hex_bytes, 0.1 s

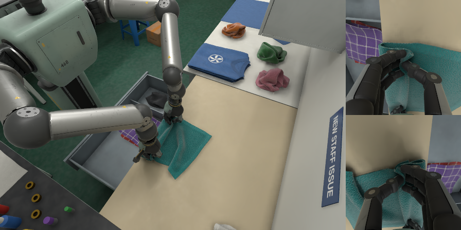R -131 787 355, -5 100 6, -87 -8 49, 1, tips 0 -9 143, 23 4 143, 0 11 146, -23 2 143. L -36 788 537, -11 99 4, 86 12 -49, 1, tips 0 6 142, 23 -3 143, 0 -13 146, -23 -2 143. Base. Camera 1592, -4 81 59, 100 4 0

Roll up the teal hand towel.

8037FE7E7800800800FFF8008008008008008008008008008008008007FF8007EA7F2800801FFF800800800800800800800800800800800800800800800
